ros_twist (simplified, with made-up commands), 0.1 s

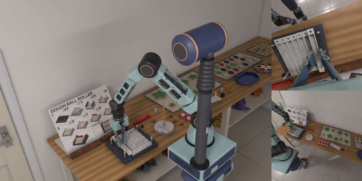R 429 223 73, 1 1 -100, 8 100 1, 22. Base. Camera -659 923 1210, 68 -52 -52, -64 -77 -6

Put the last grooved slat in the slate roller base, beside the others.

twist: {linear: {x: 0.000, y: 0.000, z: -0.025}, angular: {x: 0.00, y: 0.00, z: 0.00}}
gripper: {position: 0.010}
cmd_vel: {linear: {x: 0.000, y: 0.000}, angular: {z: 0.00}}
